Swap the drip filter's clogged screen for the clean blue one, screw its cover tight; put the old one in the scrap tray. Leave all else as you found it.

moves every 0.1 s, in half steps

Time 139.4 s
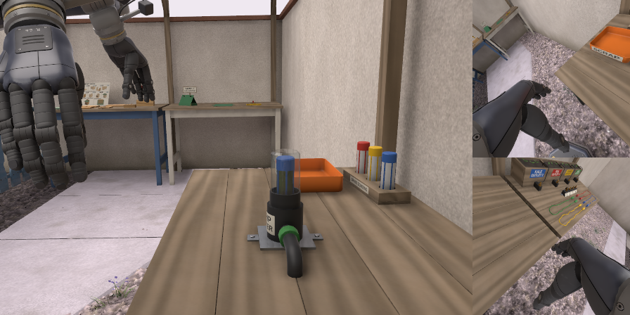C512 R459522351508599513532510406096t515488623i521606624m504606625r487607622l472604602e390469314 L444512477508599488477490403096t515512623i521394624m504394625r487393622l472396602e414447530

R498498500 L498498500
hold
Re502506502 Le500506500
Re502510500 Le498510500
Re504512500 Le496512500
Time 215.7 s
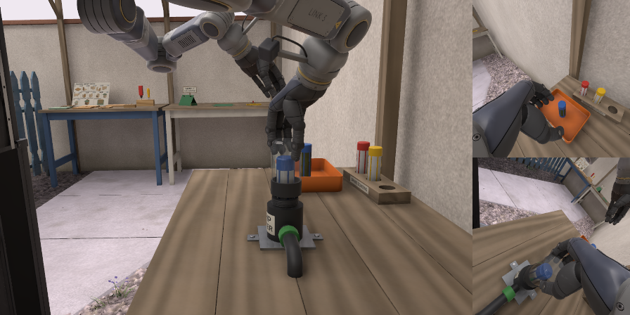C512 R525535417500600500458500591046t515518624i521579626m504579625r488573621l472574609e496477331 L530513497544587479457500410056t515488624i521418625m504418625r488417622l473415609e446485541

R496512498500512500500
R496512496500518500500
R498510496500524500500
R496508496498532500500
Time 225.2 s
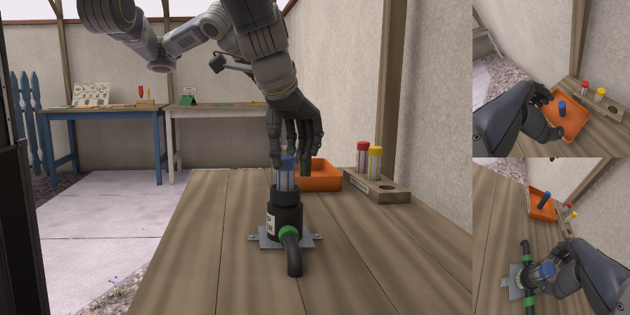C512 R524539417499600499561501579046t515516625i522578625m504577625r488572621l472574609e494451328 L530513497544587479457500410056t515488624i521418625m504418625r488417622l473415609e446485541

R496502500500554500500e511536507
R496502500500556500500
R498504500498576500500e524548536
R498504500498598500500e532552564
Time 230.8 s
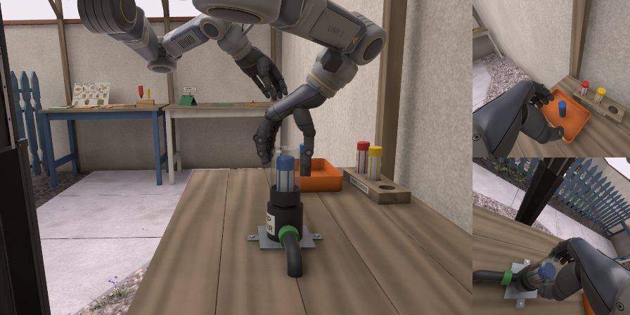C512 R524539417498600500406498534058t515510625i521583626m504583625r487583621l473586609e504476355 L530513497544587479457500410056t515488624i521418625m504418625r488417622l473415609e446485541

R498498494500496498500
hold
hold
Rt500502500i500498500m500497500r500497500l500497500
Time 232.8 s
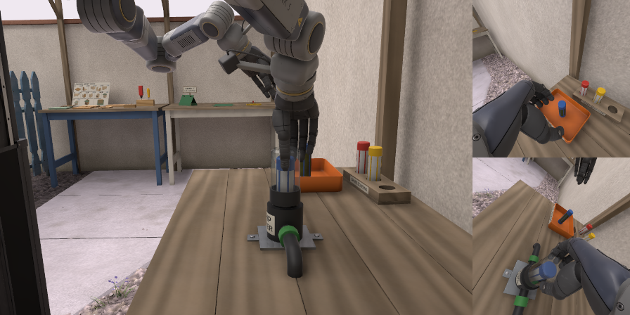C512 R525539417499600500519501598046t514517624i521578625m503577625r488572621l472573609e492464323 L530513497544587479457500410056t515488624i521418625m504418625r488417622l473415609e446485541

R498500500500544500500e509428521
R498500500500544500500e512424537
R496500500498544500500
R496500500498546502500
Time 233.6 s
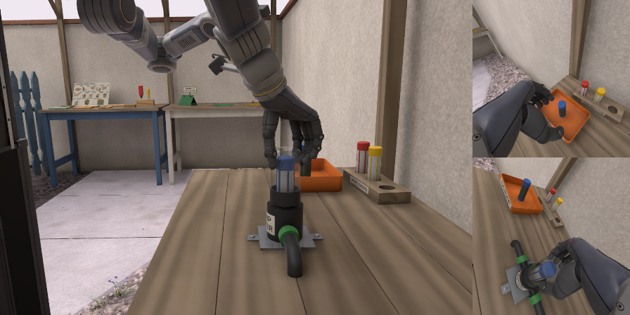C512 R524540417499600500581501559046t515517624i521578625m503577625r488572621l472573609e495456329 L530513497544587479457500410056t515488624i521418625m504418625r488417622l473415609e446486541

R498500500498596500500e534542566
R498500500498610500500
R498500500498614500500e535548602
R498500500498614500500e527542606
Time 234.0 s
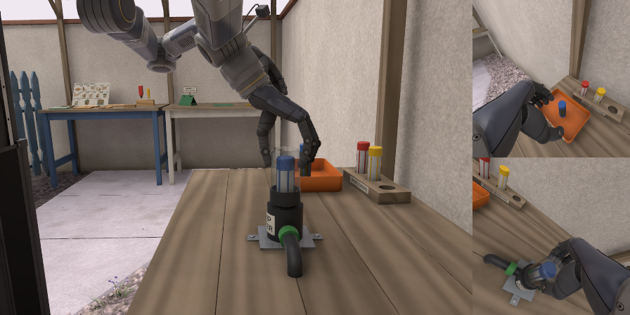C512 R524540417499600500599501486046t515517624i521578625m503577625r488572621l472573609e502466345 L530513497544587479457500410056t515488624i521418625m504418625r488417622l473415609e446485541

R500500500498612500500
R500500498498612502500e508536594
R498500498498612502500e506496592
R498500498498602502500t506529493e503464582
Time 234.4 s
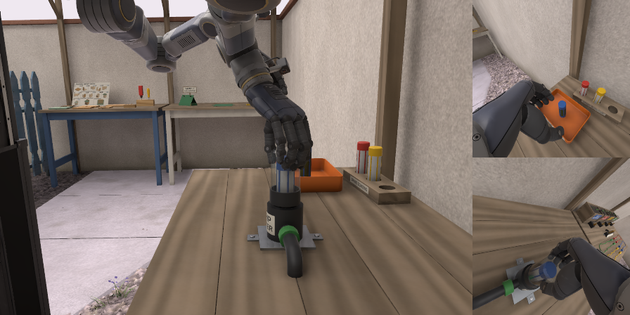C512 R524540417500600500557500418046t514517624i521578625m503577625r488572621l472573609e505470365 L530513497544587479457500410056t515488624i521418625m504418625r488417622l473415609e446485541

R498500498498588502500e500454566
R498498498500556500500e499468540
R498498498500524500500
R498498496500506502500
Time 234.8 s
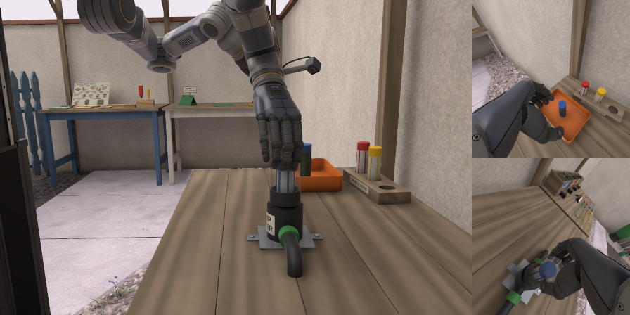C512 R524540417500600499518499402046t515517624i521579625m503577625r488572621l472573609e505464374 L530513497544587479457500410056t515488624i521418625m504418625r488417622l473415609e446485541

hold
hold
Re500514494
Re499534490
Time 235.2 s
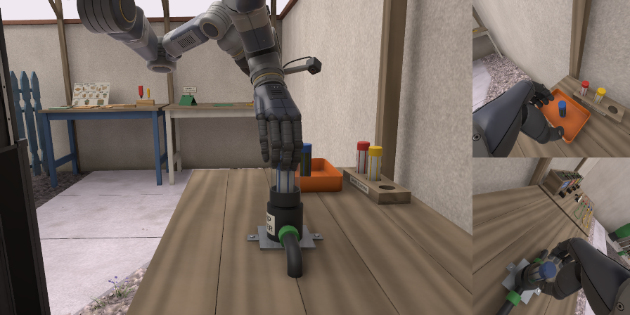C512 R524540417500600499518499402046t516517624i521579625m503577625r488572621l472573609e505465373 L530513497544587479457500410056t515488624i521418625m504418625r488417622l473415609e446485541

Re499544492
Re497548492
Rt502516497i500490499m501495499e498538494
Rt500501500i500499500m500499500
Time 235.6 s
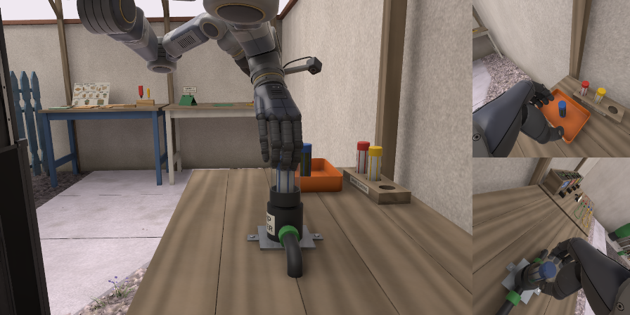C512 R524540417500600499517500402046t516517624i521579626m503577625r488572621l472573609e505474371 L530513497544587479457500410056t515488624i521418625m504418625r488417622l473415609e446486541

R500498498500498500500t500499500i500501500m500501500r500502500l500502500
Rt500498500i500503500m500503500r500503500l500503500
R498500498500488502500t500497500i500504500m500504500r500504500l500504500
R496500498500468502500t501493500i500506500m500506500r500510500l500510500e501486488
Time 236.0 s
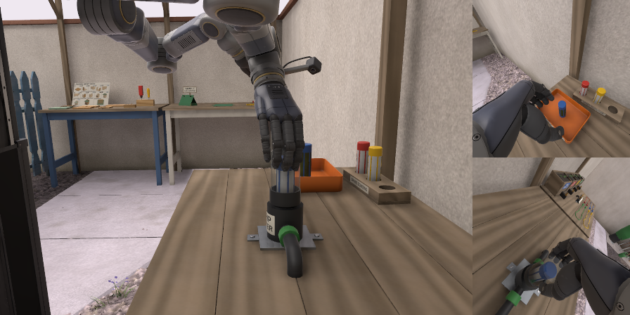C512 R525540417499600499521500402053t515513625i521582626m503580625r487575621l472576609e505474371 L530513497544587479457500410056t515488624i521418625m504418625r488417622l473415609e446486541

R496500496502444500500t500495500i500503500m500503500l501507500
R498498496502422500500t500498500i500499500m501501500l500505500e504470462
R498500496500406500500l500503500
R498498498500396500500t500501500e500456434
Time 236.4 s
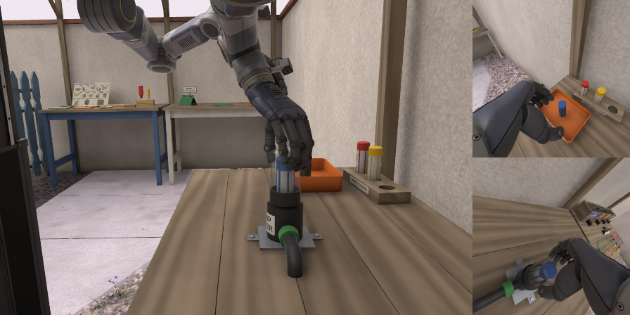C512 R525540417499600499569500428059t515509625i521584626m504583625r487584621l472585609e505468362 L530513497544587479457500410056t515488624i521418625m504418625r488417622l473415609e446485541

R496498498502392502500
R496498496502390502500e482458411
R498498498502390500500
R498500498502390500500e468460408
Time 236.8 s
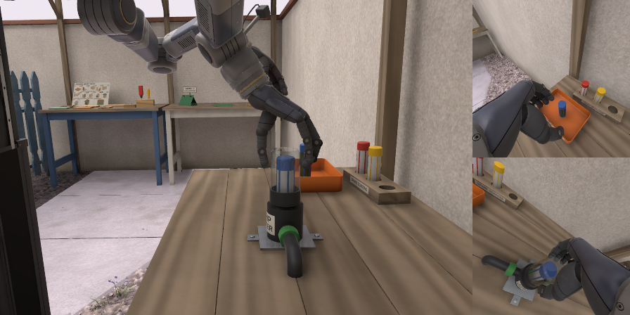C512 R524540417499600499600501502059t515510625i521583626m504583625r487584621l472586609e502459343 L530513497544587479457500410056t515488624i521418625m504418625r488417622l473415609e446486541

R498498498502396500500
R498498496502406502500e468452446
R498500498502416502500e479442483
R502498500502434500500
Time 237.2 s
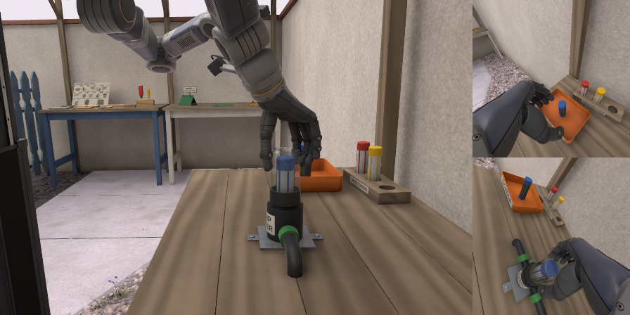C512 R524540416498600498573502568059t515510625i521583626m504583625r487584621l472586609e496448332 L530513497544587479457500410056t515488624i521418625m504418625r488417622l473415609e446486541

R502496502502454500500
R502496500502466500500
R502498500502470500500e498492502
R500500500502470500500
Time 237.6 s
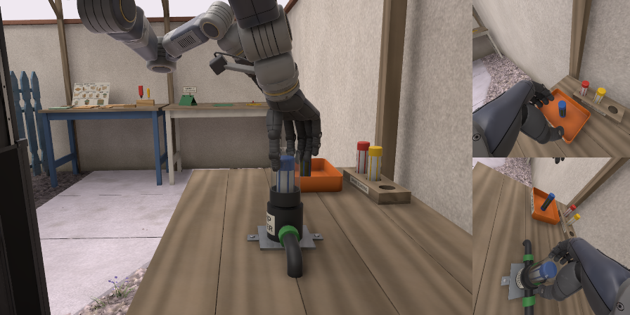C512 R524540417499600499550501587059t515510625i521583626m504583625r487584621l472586609e495439336 L530513497544587479457500410056t515488624i521418625m504418625r488417622l473415609e446486541

R498500498502470500500
R498498496500468500500e493586448
R498498498500458500500e491612456
R496498500500440500500e490632471
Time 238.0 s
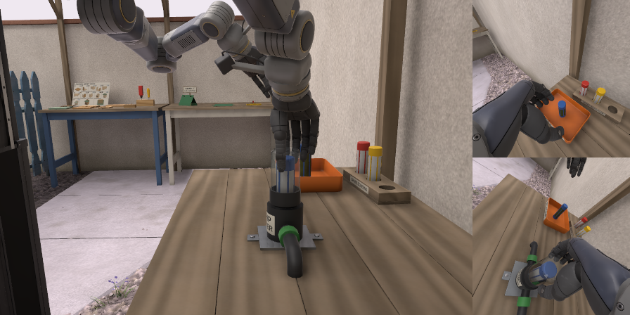C512 R525540417499600499526501597058t515510625i521583626m504583625r487584621l472586609e493458325 L530513497544587479457500410056t515488624i521418625m504418625r488417622l473415609e446486541

R496498500502428500500e492632495
R498500498502416500500
R498502496500400500500
R498500498500390500500
